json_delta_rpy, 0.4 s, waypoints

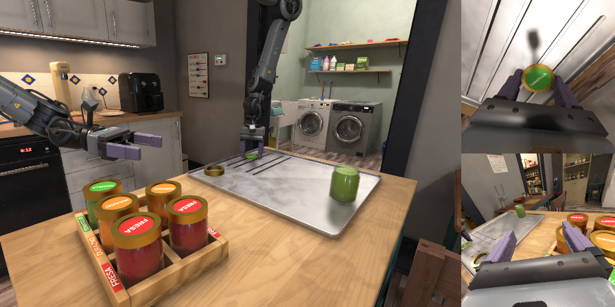R 240 3 173, 66 75 -10, 75 -66 0, 94. L 37 467 24, 0 0 -100, -75 -66 0, 63. Base. Camera 809 -109 330, -81 50 -30, 52 86 1

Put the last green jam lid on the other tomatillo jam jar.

{"right": {"position": {"x": 0.0, "y": 0.0, "z": 0.1}}, "left": {"position": {"x": 25.7, "y": 0.7, "z": 26.9}, "rotation": {"roll": 0.0, "pitch": 0.1, "yaw": 3.0}, "grip": 0.58}}
